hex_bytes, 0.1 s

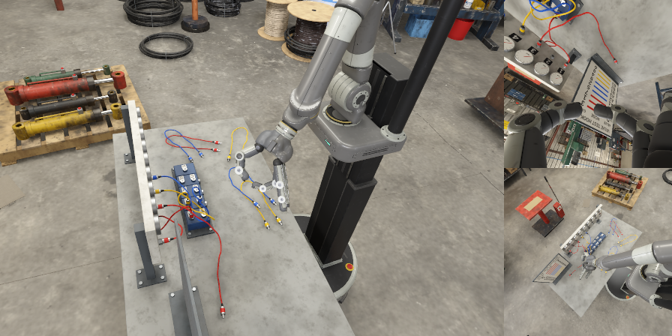R 47 740 707, -51 75 -41, 81 27 -52, 17, tips 0 -21 158, 30 125 157, 0 19 160, -30 125 157. Base. Camera 1989, 5 69 72, 100 -8 0

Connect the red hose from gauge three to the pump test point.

7AC8CF8E87137F47CFE20800800800800800800800800800800800800800800800
